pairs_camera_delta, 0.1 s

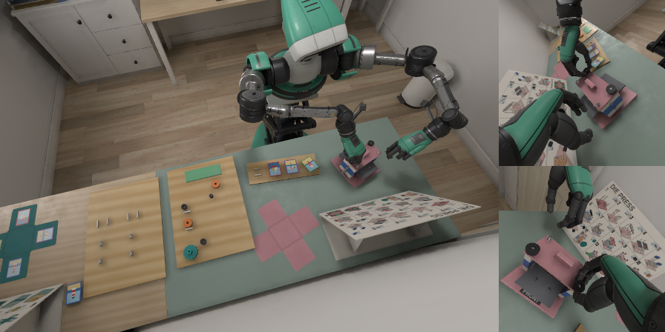R 423 -42 1001, 3 43 90, 62 70 -36, 18, tips 15 30 124, 24 63 125, 6 63 124, -10 41 57, -22 40 52. L 598 -55 971, 5 43 90, 94 -32 11, 34, tips 16 -22 124, 24 -71 125, 6 -72 125, -10 -41 67, -21 -39 60. Base. Camera 1021, -4 -43 -90

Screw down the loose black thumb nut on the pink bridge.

R: position x=+1 y=+2 z=-1 rotation rx=+0.8 ry=+11.7 rz=+24.7 grip=-15 thumb thumb_x=+3 thumb_y=+11 thumb_z=-3 index index_x=-1 index_y=-8 index_z=-2 middle middle_x=+0 middle_y=-5 middle_z=-2 ring ring_x=+0 ring_y=+0 ring_z=+0 little little_x=+0 little_y=+1 little_z=-1 | L: position x=+0 y=+0 z=+0 grip=-1 thumb thumb_x=+0 thumb_y=+0 thumb_z=+0 index index_x=+0 index_y=+0 index_z=+0 ring ring_x=+0 ring_y=+0 ring_z=+0 little little_x=+0 little_y=+0 little_z=+0 | base forward=+0 left=+0 turn_left=+0.0
